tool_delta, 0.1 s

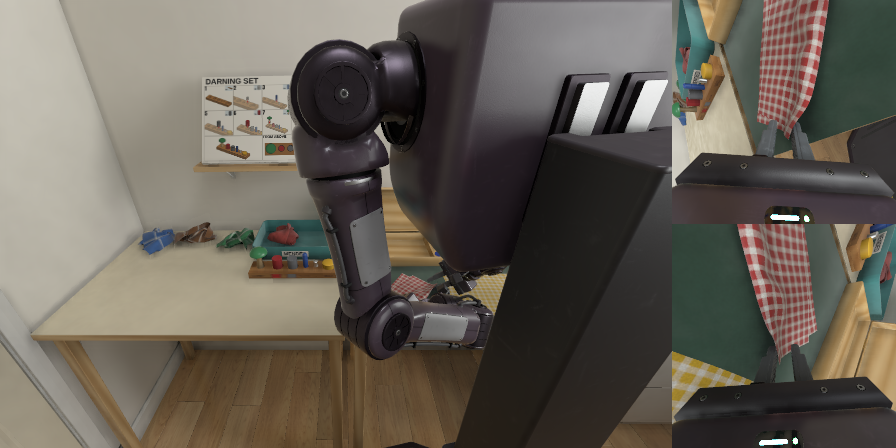R 306 655 787, -52 73 44, -49 -68 55, 20. L 151 656 630, -42 72 55, 58 68 -45, 20. Base. Camera 1482, -1 48 88, 100 2 0

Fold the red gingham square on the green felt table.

R501493490500500500500 L500508490 B500500500
